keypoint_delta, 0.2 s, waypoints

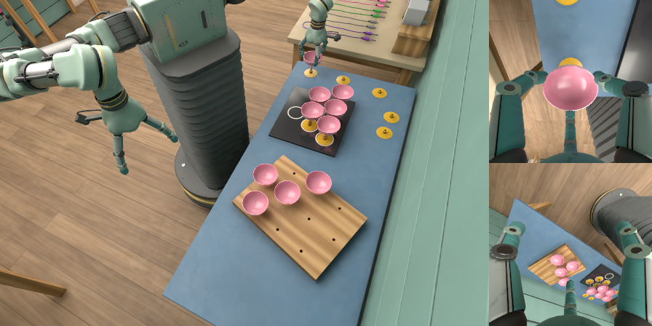R -305 566 433, 0 100 0, 36 0 93, 142, tips 0 -82 147, 71 41 147, -71 41 147. L 247 857 1104, 0 100 0, 7 0 -100, 76, tips 0 46 146, 40 -23 146, -40 -23 146. Base. Camera 952, -6 84 54, 100 8 0

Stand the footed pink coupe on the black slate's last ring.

R501500500499499500499500500 L500480500499500515501500485t500488498i483510496m517510496 B500500500
